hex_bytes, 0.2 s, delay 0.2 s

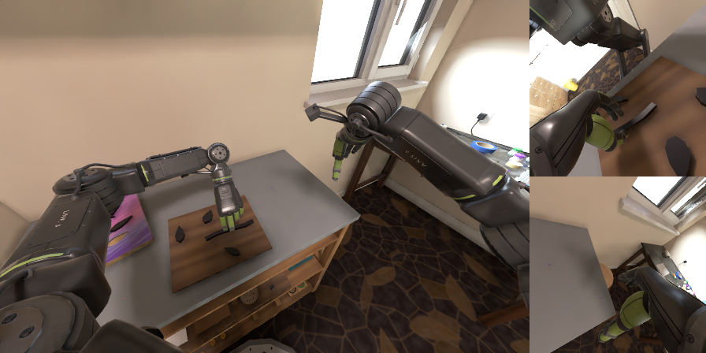R 208 301 418, 0 100 0, 33 0 94, 96, tips 15 -12 123, 21 106 124, 4 106 125, -13 107 122, -28 104 102. L -125 489 354, 0 100 -1, -35 1 94, 26, tips 15 -26 124, 24 -67 125, 6 -67 126, -10 -40 66, -21 -39 60. Base. Camera 547, 0 64 77, 100 0 0

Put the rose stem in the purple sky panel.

8008008008008008000008008008008008008008008008008008008008008008007F97FC806800800800BC5800800800800800800800800800800800800800800800800800800
